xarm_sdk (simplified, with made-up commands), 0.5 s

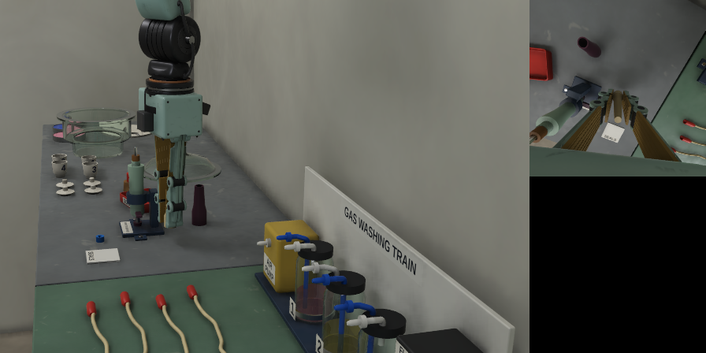R 472 -521 65, 0 1 -100, -96 -27 0, 23. Camera -846 -320 526, 92 -27 -28, -28 -96 2
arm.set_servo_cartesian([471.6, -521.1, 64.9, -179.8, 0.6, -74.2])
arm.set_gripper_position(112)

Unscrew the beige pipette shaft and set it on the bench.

arm.set_servo_cartesian([464.2, -525.4, 44.3, -180.1, 0.0, -75.7])
arm.set_gripper_position(0)
